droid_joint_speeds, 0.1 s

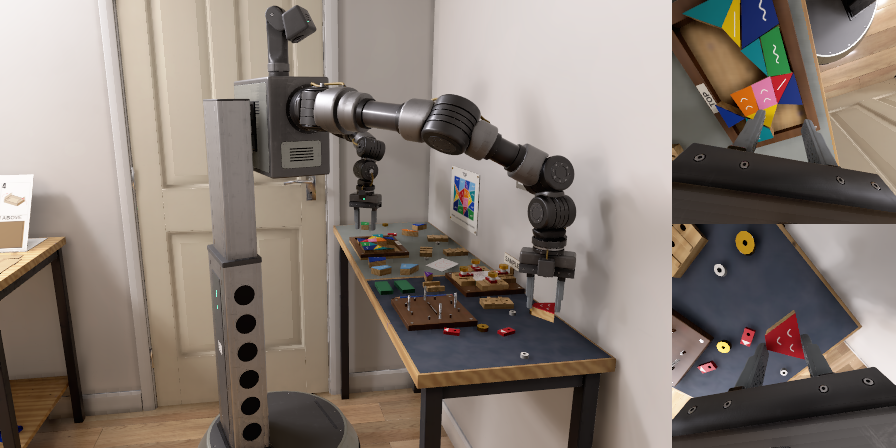R joints 84 72 -120 57 -58 17 41, 392 -731 84, 0 0 -100, 64 -77 0, 46. L joints 81 18 -111 111 -70 -16 42, 409 126 74, -1 -1 -100, -65 76 0, 51. Torso joints 840. Base. Camera -476 -1504 527, 41 88 -23, 90 -43 -1

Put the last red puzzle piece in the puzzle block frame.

[0.55, 0.14, -0.30, 1.07, -0.16, -0.41, 0.03, 0.63, 0.05, 0.16, 0.12, -0.32, 0.03, 0.24, 0.23, 0.53, 0.002, 0.000, 0.000, 0.00]
